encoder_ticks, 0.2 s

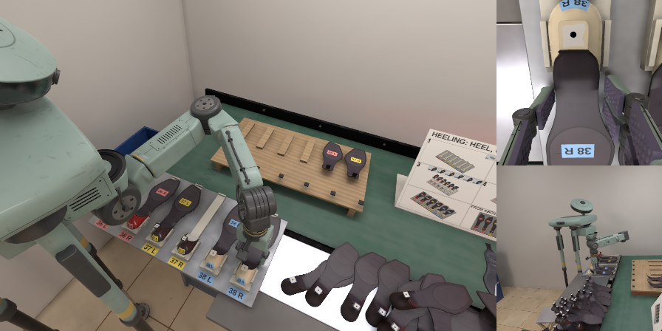R joints -9 101 85 128 -102 -88 -135, 435 -311 62, 0 0 -100, -28 96 0, 53. Torso joints 598. Base. Camera 145 -527 783, 54 46 -70, 68 -74 3
1947,3197,3011,3502,889,1052,508,53,598,0,0,2048

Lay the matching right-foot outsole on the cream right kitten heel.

1947,3197,3011,3501,888,1052,508,62,598,0,0,2048
